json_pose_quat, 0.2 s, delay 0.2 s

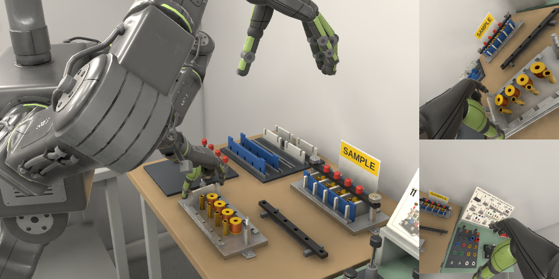R 424 -221 1334, 0 0 -100, 100 0 0, 96, tips 15 -12 123, 21 106 124, 4 106 125, -13 107 122, -28 104 102. L 332 159 913, -1 22 -98, -93 -36 -7, 61, tips 15 6 125, 15 -96 125, 6 -45 65, -10 -42 57, -22 -41 52. Base. Camera 251 -884 1542, 8 90 -43, 99 -11 -3
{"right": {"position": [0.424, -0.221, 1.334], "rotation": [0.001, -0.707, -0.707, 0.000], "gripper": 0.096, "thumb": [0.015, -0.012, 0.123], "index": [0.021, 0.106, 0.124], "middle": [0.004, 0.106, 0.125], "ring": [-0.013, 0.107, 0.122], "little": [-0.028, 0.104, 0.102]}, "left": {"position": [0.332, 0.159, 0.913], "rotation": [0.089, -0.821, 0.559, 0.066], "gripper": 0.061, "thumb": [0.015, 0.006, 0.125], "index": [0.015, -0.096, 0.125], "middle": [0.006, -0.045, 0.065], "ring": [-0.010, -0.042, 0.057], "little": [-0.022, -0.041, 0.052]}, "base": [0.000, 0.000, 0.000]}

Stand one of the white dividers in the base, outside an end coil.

{"left": {"position": [0.331, 0.159, 0.910], "rotation": [0.086, -0.821, 0.560, 0.069], "gripper": 0.046, "thumb": [0.015, 0.000, 0.126], "index": [0.016, -0.088, 0.126], "ring": [-0.010, -0.043, 0.057], "little": [-0.021, -0.040, 0.052]}}
